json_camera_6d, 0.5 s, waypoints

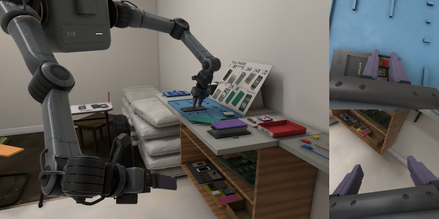R -23 190 602, 61 31 73, 79 -25 -55, 94. L 194 -36 1444, -11 66 74, 97 -10 23, 25. Base. Camera 412, -3 -96 -28
{"right": {"position": [-0.023, 0.190, 0.602], "rotation": [-0.012, -0.916, 0.400, 0.794, -0.252, -0.553], "gripper": 0.094}, "left": {"position": [0.194, -0.036, 1.444], "rotation": [-0.225, -0.744, 0.629, 0.968, -0.099, 0.229], "gripper": 0.025}, "base": [0.000, 0.000, 0.000]}

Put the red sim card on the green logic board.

{"right": {"position": [-0.023, 0.190, 0.602], "rotation": [-0.012, -0.916, 0.400, 0.794, -0.252, -0.553], "gripper": 0.094}, "left": {"position": [0.194, -0.036, 1.445], "rotation": [-0.224, -0.745, 0.628, 0.968, -0.098, 0.230], "gripper": 0.028}, "base": [0.000, 0.000, 0.000]}
